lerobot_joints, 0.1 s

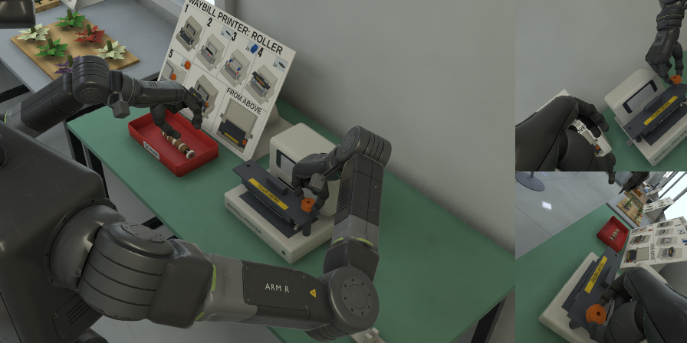R joints 50 36 -41 79 84 -80 -54, 515 -185 140, 0 2 -100, 19 98 2, 11, tips 15 29 124, 16 65 125, 7 45 63, -10 42 56, -22 42 51. L joints 35 35 -34 125 37 -72 27, 462 88 242, 25 -24 -94, -83 44 -34, 30, tips 14 -24 124, 24 -69 125, 6 -69 125, -10 -40 66, -22 -39 60. Torso joints 363. Base. Camera -303 -647 1052, 61 44 -66, 58 -81 -1
{"right_j1.pos": 49.8, "right_j2.pos": 35.6, "right_j3.pos": -40.6, "right_j4.pos": 78.7, "right_j5.pos": 84.0, "right_j6.pos": -79.7, "right_j7.pos": -53.6, "right_grip.pos": 12, "right_thumb_x.pos": 15.0, "right_thumb_y.pos": 28.6, "right_thumb_z.pos": 123.8, "right_index_x.pos": 15.6, "right_index_y.pos": 64.7, "right_index_z.pos": 125.2, "right_middle_x.pos": 6.9, "right_middle_y.pos": 45.1, "right_middle_z.pos": 62.6, "right_ring_x.pos": -9.9, "right_ring_y.pos": 42.1, "right_ring_z.pos": 56.2, "right_little_x.pos": -21.9, "right_little_y.pos": 42.3, "right_little_z.pos": 50.9, "left_j1.pos": 34.9, "left_j2.pos": 34.7, "left_j3.pos": -33.5, "left_j4.pos": 125.1, "left_j5.pos": 36.7, "left_j6.pos": -71.5, "left_j7.pos": 27.4, "left_grip.pos": 31, "left_thumb_x.pos": 14.4, "left_thumb_y.pos": -24.4, "left_thumb_z.pos": 124.3, "left_index_x.pos": 23.7, "left_index_y.pos": -69.3, "left_index_z.pos": 125.2, "left_middle_x.pos": 6.1, "left_middle_y.pos": -69.1, "left_middle_z.pos": 125.4, "left_ring_x.pos": -10.1, "left_ring_y.pos": -40.4, "left_ring_z.pos": 66.2, "left_little_x.pos": -21.7, "left_little_y.pos": -38.8, "left_little_z.pos": 59.9, "t1.pos": 362.8, "forward.pos": 0.0, "left.pos": 0.0, "turn_left.pos": 0.0}

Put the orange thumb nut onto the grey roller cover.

{"right_j1.pos": 49.5, "right_j2.pos": 35.5, "right_j3.pos": -40.6, "right_j4.pos": 78.4, "right_j5.pos": 83.9, "right_j6.pos": -79.3, "right_j7.pos": -54.0, "right_grip.pos": 0, "right_thumb_x.pos": 17.0, "right_thumb_y.pos": 46.3, "right_thumb_z.pos": 118.7, "right_index_x.pos": 18.1, "right_index_y.pos": 47.0, "right_index_z.pos": 119.7, "right_middle_x.pos": 6.9, "right_middle_y.pos": 45.2, "right_middle_z.pos": 62.5, "right_ring_x.pos": -10.0, "right_ring_y.pos": 42.3, "right_ring_z.pos": 56.2, "right_little_x.pos": -21.5, "right_little_y.pos": 42.3, "right_little_z.pos": 50.8, "left_j1.pos": 34.9, "left_j2.pos": 34.7, "left_j3.pos": -33.5, "left_j4.pos": 125.1, "left_j5.pos": 36.7, "left_j6.pos": -71.5, "left_j7.pos": 27.4, "left_grip.pos": 31, "left_thumb_x.pos": 14.6, "left_thumb_y.pos": -24.3, "left_thumb_z.pos": 124.3, "left_index_x.pos": 23.7, "left_index_y.pos": -69.3, "left_index_z.pos": 125.2, "left_middle_x.pos": 6.1, "left_middle_y.pos": -69.2, "left_middle_z.pos": 125.4, "left_ring_x.pos": -10.1, "left_ring_y.pos": -40.4, "left_ring_z.pos": 66.2, "left_little_x.pos": -21.5, "left_little_y.pos": -38.8, "left_little_z.pos": 60.0, "t1.pos": 362.8, "forward.pos": 0.0, "left.pos": 0.0, "turn_left.pos": 0.0}
